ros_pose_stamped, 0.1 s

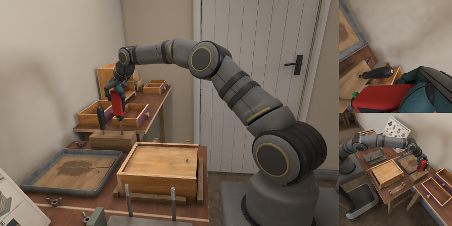R 571 -391 229, -4 -37 -93, 99 -11 0, 37, tips 13 13 104, 18 62 105, 4 63 105. Base. Camera 228 387 479, 15 -92 -36, -99 -15 -4
pose: {position: {x: 0.5714, y: -0.3911, z: 0.2287}, orientation: {x: 0.733, y: 0.653, z: -0.142, w: 0.129}}
gripper: {position: 0.0367}
thumb: {thumb_x: 0.0131, thumb_y: 0.0130, thumb_z: 0.1043}
index: {index_x: 0.0184, index_y: 0.0617, index_z: 0.1053}
middle: {middle_x: 0.0037, middle_y: 0.0629, middle_z: 0.1053}
base: {forward: 0.0000, left: 0.0000, turn_left: 0.000}

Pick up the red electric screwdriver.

pose: {position: {x: 0.5657, y: -0.3868, z: 0.2747}, orientation: {x: 0.731, y: 0.655, z: -0.142, w: 0.129}}
gripper: {position: 0.0217}
thumb: {thumb_x: 0.0140, thumb_y: 0.0350, thumb_z: 0.0992}
index: {index_x: 0.0177, index_y: 0.0472, index_z: 0.1019}
middle: {middle_x: 0.0037, middle_y: 0.0543, middle_z: 0.1030}
base: {forward: 0.0000, left: -0.0002, turn_left: 0.000}
